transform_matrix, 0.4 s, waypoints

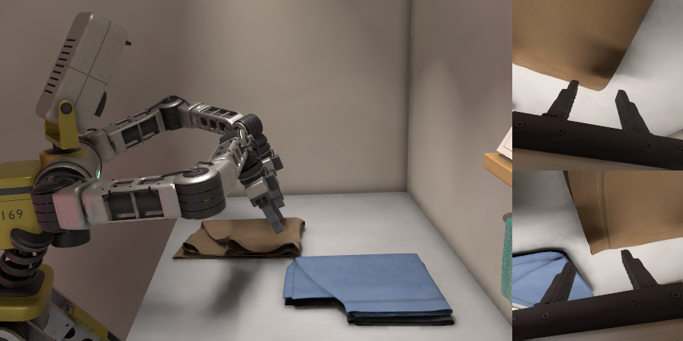R 516 -87 871, 43 -5 -90, 20 98 4, 68. L 560 102 865, 35 -11 -93, 18 98 -5, 56. Base. Camera 237 -1463 1350, 16 96 -24, 98 -18 -4
right matrix: -0.880 0.199 0.431 0.516 0.198 0.979 -0.048 -0.087 -0.431 0.043 -0.901 0.871; gripper: 0.068
left matrix: -0.920 0.178 0.349 0.560 0.150 0.983 -0.107 0.102 -0.362 -0.046 -0.931 0.865; gripper: 0.056
base: 0.000 0.000 0.000

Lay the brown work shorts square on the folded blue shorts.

right matrix: -0.877 0.207 0.433 0.519 0.204 0.977 -0.054 -0.074 -0.435 0.042 -0.900 0.859
left matrix: -0.900 0.250 0.359 0.560 0.214 0.967 -0.135 0.103 -0.381 -0.045 -0.924 0.859
